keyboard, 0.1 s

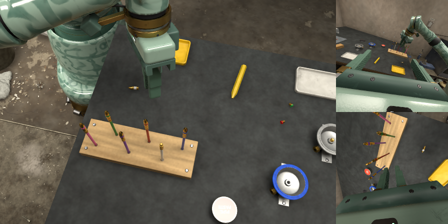R -27 476 259, 1 94 -34, -35 32 88, 18. L 151 386 624, -18 10 -98, -98 -6 18, 110. Camera 627, 0 92 40, 100 0 0

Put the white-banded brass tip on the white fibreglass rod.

R> a5 f5 w6 i1 q10 j2
